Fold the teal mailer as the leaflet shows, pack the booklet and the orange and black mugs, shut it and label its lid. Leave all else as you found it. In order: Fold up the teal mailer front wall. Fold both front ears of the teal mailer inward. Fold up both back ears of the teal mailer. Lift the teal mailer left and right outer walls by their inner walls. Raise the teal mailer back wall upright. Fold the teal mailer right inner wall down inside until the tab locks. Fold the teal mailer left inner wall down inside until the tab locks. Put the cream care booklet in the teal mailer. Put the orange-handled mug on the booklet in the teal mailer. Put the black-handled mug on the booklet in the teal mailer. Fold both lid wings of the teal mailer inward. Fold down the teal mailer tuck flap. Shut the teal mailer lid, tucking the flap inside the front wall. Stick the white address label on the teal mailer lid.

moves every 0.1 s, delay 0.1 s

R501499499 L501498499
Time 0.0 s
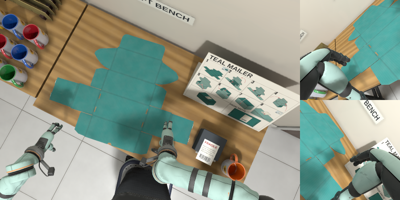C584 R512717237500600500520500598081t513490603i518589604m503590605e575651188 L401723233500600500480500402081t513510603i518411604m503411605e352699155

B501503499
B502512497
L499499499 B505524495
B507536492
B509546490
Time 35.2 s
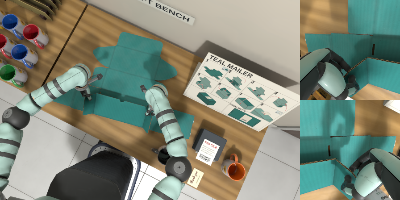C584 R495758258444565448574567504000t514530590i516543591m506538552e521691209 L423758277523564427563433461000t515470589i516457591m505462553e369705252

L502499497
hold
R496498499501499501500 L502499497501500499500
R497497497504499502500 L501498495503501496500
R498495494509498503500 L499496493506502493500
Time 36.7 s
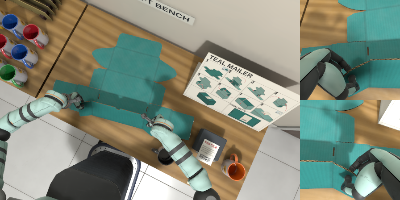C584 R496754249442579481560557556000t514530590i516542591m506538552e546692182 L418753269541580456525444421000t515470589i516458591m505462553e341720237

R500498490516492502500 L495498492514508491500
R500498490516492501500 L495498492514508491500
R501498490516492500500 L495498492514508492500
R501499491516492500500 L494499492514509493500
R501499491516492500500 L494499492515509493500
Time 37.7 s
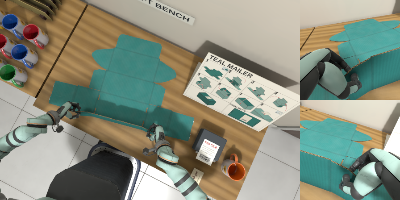C584 R496752240444582512534510594000t518530591i516541591m506538552e553698155 L414753261554583484482493402000t520470591i516459590m505462553e324732209

R500502498506489491500 L496502503508512506500t498487492i503511492
R499502502500489488500 L496501506505512511500
R499502506498489487500 L496501508504513513500
R498502506498488486500t498514492i503488491 L496501507504514512500
R498502505498487486500 L497501506505514511500
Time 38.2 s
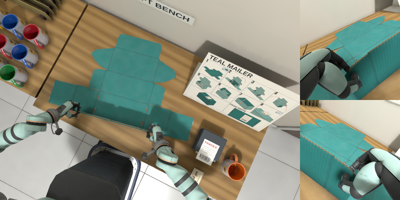C584 R495753241458591507513498599000t520530591i516541591m506538552e554696156 L413753263536592485460501408000t521470591i516459590m505462553e322727214

R498501503499487487500 L497500505505514511500
R497501503499487488500 L497501505505514511500t496487492
R497502504499487488500 L497501506506514510500
R497502504501487488500 L498501506507515509500
R497501504502486487500 L498500505507515509500
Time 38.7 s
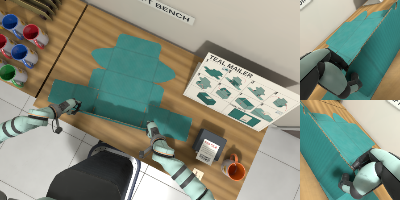C584 R494753243477597499491499600000t520530591i516542591m506538552e553692165 L412753266516598489439501421000t521470591i516458591m505462553e322720224

R496501504502486487500 L498500505508515509500
R496501504502486488500t496514492 L498501505507515508500
R493501506502485492500 L499500507505516505500t495487492i503512491
R490501509501483495500 L500500510502518503500
R487502512500482498500 L502501511500519501500
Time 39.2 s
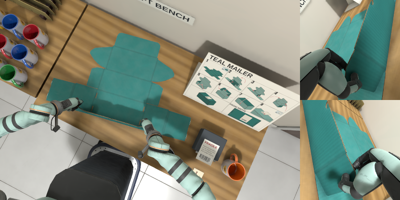C584 R492753246499600501461499592000t519530591i516542592m506538552e551691171 L411753270500600500417500444000t520470590i516458591m505462553e324716229

R484502512500482499500 L504501509500519500500
R485502511500482500500 L507502506500519500500
R486502510499482500500 L510502504499519500500e514502509
R487502509499482500500 L512502502499518500500
R486502508500481500500 L513502500500518500500
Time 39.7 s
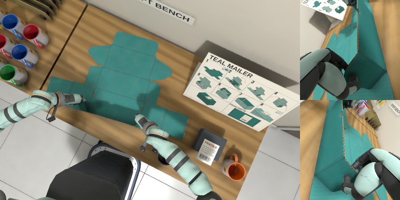C584 R486753251500600501435499576000t516530590i516541591m506538552e547689181 L414753274500600500403500474000t517470590i516458591m505462553e328713234

R485502506500481500500 L513502497500519500500
R485502504500482500500 L513501495499519500500
R484501503500482500500 L513501493499519500500
R484501501500482500500 L512501492499518500500
R487501500500485500500 L510501492499515500500
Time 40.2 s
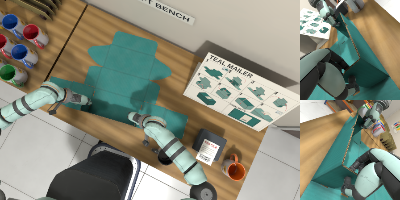C584 R479753254500600501411499546000t513528591i516541591m506538552e542691188 L421754273500600500401500512000t514471590i516459591m505462553e336713239

R490501500499489500500 L509501492500512500500
R494501500499494500500 L506501494500507500500
R497501500
R498501500500500500500t506517491
hold
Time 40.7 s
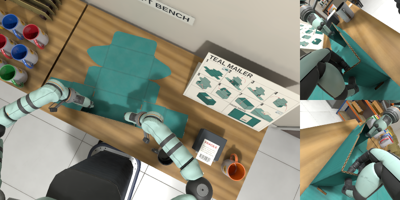C584 R475753254500600501406499533000t511528591i516540591m506538552e540693191 L424754271500600501404500527000t513471590i516459591m505462553e340713241

hold
Rt505513493i502492494 L502500498t502489495i502509494
R499500500t502505498i501497498 L502499498t501496498i501503498
R499499500t500499500i500501500 Lt500501500i500499500
R499497499499501500500t500498500 L501497498499499501500
R501492498499505500500t500497500i499503501 L499492498499495501500t500502500i499497501
R503486498500509500500t500497500i499503501 L497486499500491500500t500503500i499497501
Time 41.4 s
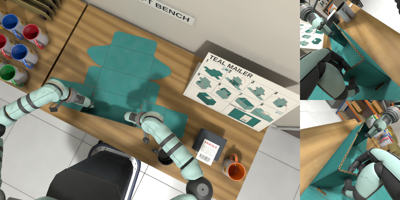C584 R476753254500600500406499534001t511526591i517541591m506538552e540692191 L424753271500600500403500526000t513473590i517459591m505462553e340713242

R505480497500514500500t501495499i499507501m500500501 L495481499500487500500t500506500i499492501m500500501
R506477495500517500500t501490499i498515500m500499505 L493479499500484500500t500512500i498485500m500499503
R508482492500518500500t502485499i498519500m500498506 L491482498500482500500t500517500i498481500m500500504
R510490490500518500500t501482501i497520500m500499507 L489488496500482500500t500516503i497480500m500500505
R510495487500518500500t501489502i498514500m500500505 L488493494500483500500t500510502i498487500m500500505
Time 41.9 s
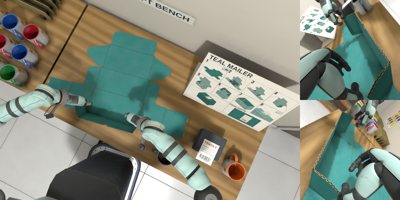C584 R479744252500600501420499560021t512513591i514557592m506536557e545684186 L420744270500600500400500498023t513487591i514442592m505462556e333708241

R510498486499518500500t500497501m500501504e509491486 L487496493500483500500t500502500m500501504
R511499485499518500500t500503499 L486498492500483500500t500497499m500501504
R511498485500518500500t500505499 L486499491500483500500e485501488
R511498485500518500500t500503499 L486499491500483500500t500498499e486502488
R510499485500518500500 L486499492500483500500
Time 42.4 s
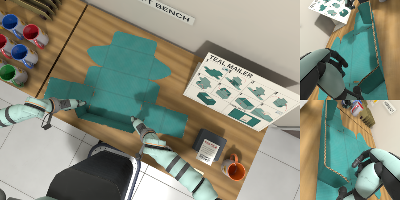C584 R485743245500600501445500583031t513509591i513568592m506537562e550680177 L413743267500600500406500465030t513490591i513432591m505463562e323706235

R511499485500519500500 L486498492500483500500
R510499486500518501500 L486498492500482500500
R509499488500515500500 L486499491500482500500
R507498491500512500500 L486499492500483500500
R503498494 L488498493500486501500
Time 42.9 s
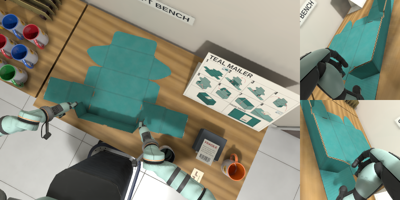C584 R491743238500600501472499596030t513510591i513568592m506537562e553681169 L406743263500600500421500439030t513490591i513432591m505463562e316705229

R500499498500502500500 L491499494500489501500
L495499497
hold
R500499499 L500499499500500500500
L500499499
hold
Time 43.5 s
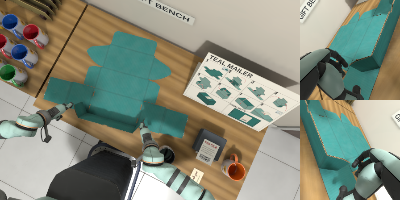C584 R491743237500600501477499597030t513510591i513568592m506537562e553681168 L402743261500600500432500427030t513490591i513432591m505463562e314705227

hold
R495505495 L499506493
R490512492499502500500 L499513488500499500500
R489515498499505500500 L505515493500495500500
R490513508500508500500 L512513503500492500500
R490508516500510500500 L518508510500491500500
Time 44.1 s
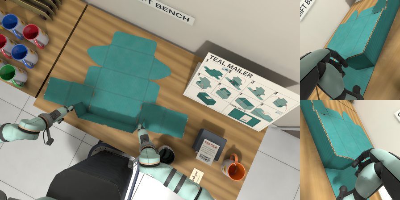C584 R488748236500600500481500598030t513510591i513568592m506537562e552686171 L403748258500600500434500425030t513490591i513432591m505463562e315709225

R488503520500511500500 L522503513500490500500
R485501520500510500500i500501500 L525501511500490500500
R483502518501509499500 L525502507500490500500
R483501511501506499500 L522500500i500499500
R484499503e490504515 L516499494501498500500
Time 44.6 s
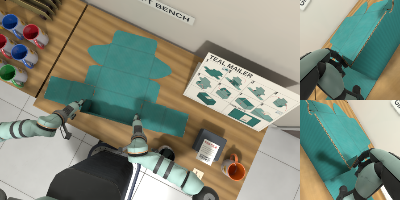C584 R481751246500600500500500600030t513510591i513568592m506537562e544694184 L415751264500600499450499414030t513490591i513432591m505463562e330719231

R490498499 L509498495
L503498497500500500500
hold
L500499499
R499499499t500502500i500497500 Lt500498500i500503500
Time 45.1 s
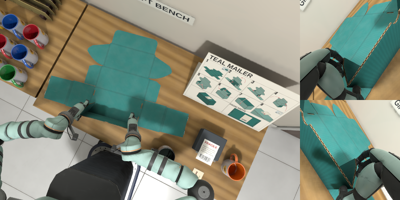C584 R477751247500600500502500600031t513510591i513569592m506537562e541696188 L419751263500600500451500413030t513490591i513431591m505463562e335721233

R496499500t501507499i501492500 L503499498t501492500i501508500
R494499500t502511499i502488500 L506499497t502488500i502512500
R493499500t500498500i501488500 L507499496t501496500i502512500
R493499500t500498500i501493500 L506498496t500502500i501507500
R493498500t500506499i501495497m500499499 L506498496t500496498i501505497m500500499
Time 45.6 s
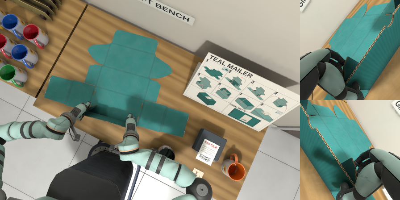C584 R475751247500600500502500600021t513514591i514558592m506537562e540696189 L422752262500600500451500413019t514484591i514442592m505463562e337722233

R493498499t501517495i502490493m500500497 L505498496t501485495i502511493m500500497
R494499498t501515496i501492495 L504499496t502477492i503515490
R494499498t501513497i501493498 L504499495t502481494i502513493m500500497
R495498498t501508498i500495500m500500497 L504498495t502484495i502512497m500500497
R495498498t502508498i501495499 L504498496t502491498i501506501
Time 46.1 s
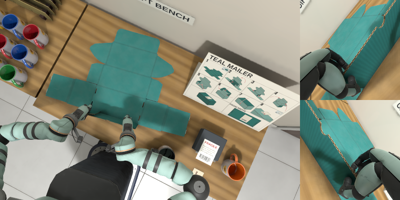C584 R471751247500600500502500600004t514526588i516549587m506537559e538698191 L424752260500600500451500413002t514472588i516452586m506463559e340724234

R496499499t501509497i501493497 L503499497t502489495i501509498m500500497
R496499499m500500498 L503499497t502489493
R497498499t502513494i502489496m500500498 Lt502487492i502510496m500500498
Rt502511495i502491497m500500498 Lt501490495i501507499m500500498
Rt502508497i501494499m500500498 Lt501493497i500504500m500500498
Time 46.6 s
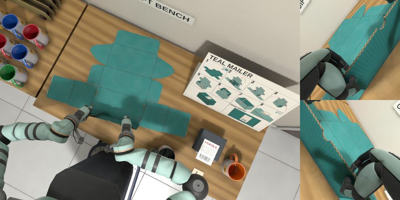C584 R470751247500600500502500600004t514527590i516548589m506538556e537698192 L425752259500600500451500413001t515471590i516454589m506462556e341724234

Rt501505497i500496499m500500498 Lt501495497i500502500m500500498
Rt500503498i499497499m500500498 Lt501497498i500501500m500500498
Rt500502499i500499500 Lt501498499i500500501m500500499
R500499501t500501500m500500501 L501498501t500499500i500501500m500500501
R501499504t500500501i500501500 L501498504t500501500i500500499
